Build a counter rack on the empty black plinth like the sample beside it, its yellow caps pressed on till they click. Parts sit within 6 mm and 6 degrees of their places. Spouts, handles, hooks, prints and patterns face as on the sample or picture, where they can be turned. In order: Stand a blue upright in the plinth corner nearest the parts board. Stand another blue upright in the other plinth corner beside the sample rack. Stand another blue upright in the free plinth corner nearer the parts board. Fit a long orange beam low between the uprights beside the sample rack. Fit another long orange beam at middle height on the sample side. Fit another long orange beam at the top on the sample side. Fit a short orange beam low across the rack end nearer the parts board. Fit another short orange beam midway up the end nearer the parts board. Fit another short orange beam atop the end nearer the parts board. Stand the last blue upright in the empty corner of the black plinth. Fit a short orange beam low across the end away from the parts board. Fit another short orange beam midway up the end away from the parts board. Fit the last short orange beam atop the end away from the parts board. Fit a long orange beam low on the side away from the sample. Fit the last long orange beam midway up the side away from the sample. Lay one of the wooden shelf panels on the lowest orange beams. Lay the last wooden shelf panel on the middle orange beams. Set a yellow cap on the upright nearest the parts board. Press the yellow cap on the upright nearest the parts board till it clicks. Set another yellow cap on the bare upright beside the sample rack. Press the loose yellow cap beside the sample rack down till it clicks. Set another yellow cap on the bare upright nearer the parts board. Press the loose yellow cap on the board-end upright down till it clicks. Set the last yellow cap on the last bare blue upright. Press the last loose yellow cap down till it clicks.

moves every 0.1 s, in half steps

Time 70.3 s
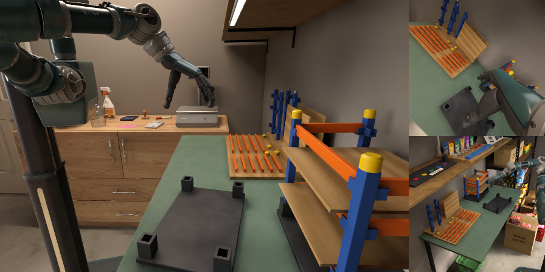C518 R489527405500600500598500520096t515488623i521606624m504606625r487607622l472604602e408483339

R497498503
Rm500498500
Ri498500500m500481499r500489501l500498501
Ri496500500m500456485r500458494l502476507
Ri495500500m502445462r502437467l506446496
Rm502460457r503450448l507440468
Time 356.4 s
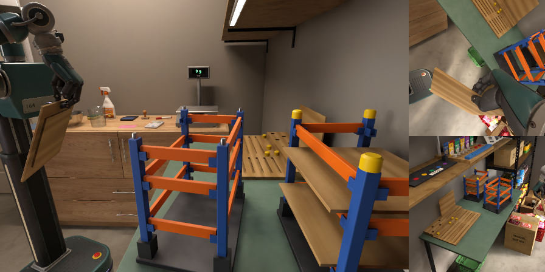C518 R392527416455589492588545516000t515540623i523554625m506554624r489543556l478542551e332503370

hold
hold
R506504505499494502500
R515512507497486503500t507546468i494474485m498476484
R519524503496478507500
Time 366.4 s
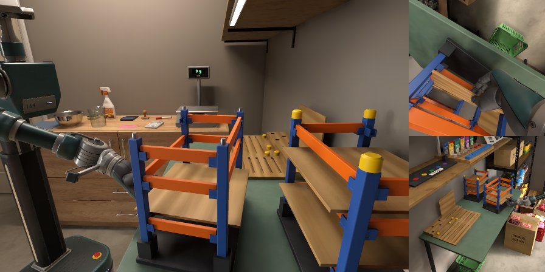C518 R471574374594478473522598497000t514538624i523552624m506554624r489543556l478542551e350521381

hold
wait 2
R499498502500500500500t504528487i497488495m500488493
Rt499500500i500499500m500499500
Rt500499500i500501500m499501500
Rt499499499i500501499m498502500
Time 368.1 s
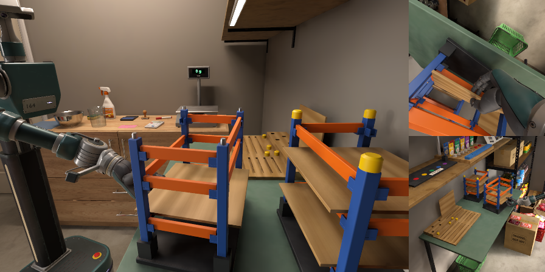C518 R471573374594478473522598497013t515532624i524560625m506561626r490540562l478539556e350521381

R485498508r500500502
R471496512r500500502
R457496516500502500500r500500502l500500501
R449488519500506503500r500500502
R448476524502514507500
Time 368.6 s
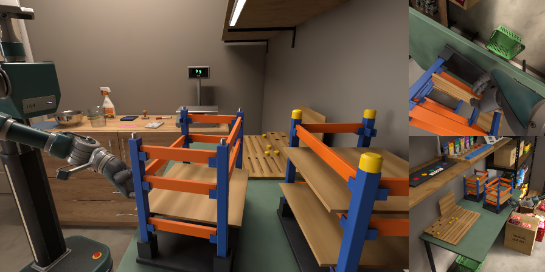C518 R463573377594479471521598497013t515532625i524561625m506561626r490540565l478539559e345520377

R449462528502522510500
R451456529505530512500
R453448530507534514500
R455442530508534515500
R458432533508534515500
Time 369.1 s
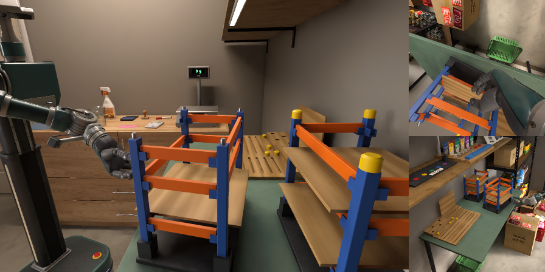C518 R450562383585491449510600498013t515532625i524561625m506561626r490540566l478539559e344507377

R461424533509534514500e514438520
R464416535509534514500e516438524
R467412535511534512500
R470410535511534512500
R471412533514536512500
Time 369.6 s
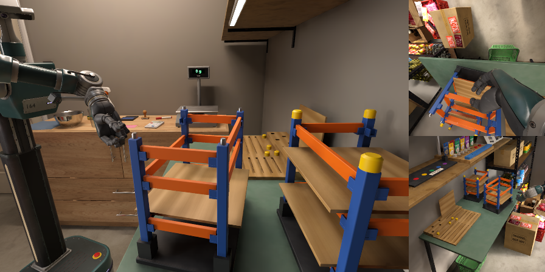C518 R441542390567506426499600506013t515532625i524561625m506561626r490540566l478539559e348493382

R472412532514536512500
R475414532513534509500
R478422528512530508500
R482436524510524506500
R487452518507518504500e512474523
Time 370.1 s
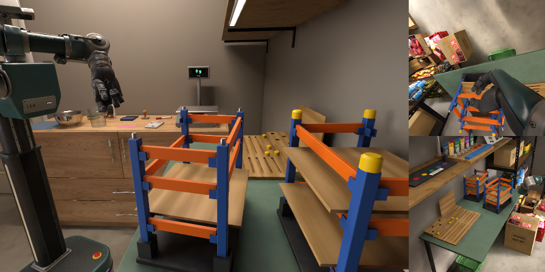C518 R434523397544520413494598519013t515532625i524561625m506561626r490540566l478539559e352483390

R492468512504512501500
R495482509502508501500
hold
hold
hold
B501500501
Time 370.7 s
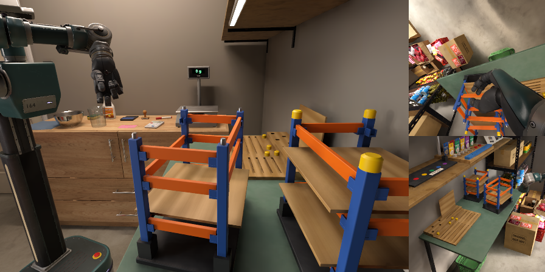C518 R432518398539523411494597522013t515532625i524561625m506561626r490540566l478539559e353480392

B506499505
B512499511
B519498518
B525498524
B531498530
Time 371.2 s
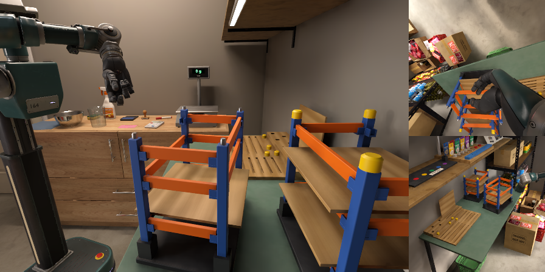C518 R443518401543523412493597522013t515532625i524561625m506561626r490540566l478539559e364480392

B536498534
B540497538
B544497542
B548497546
B551497549
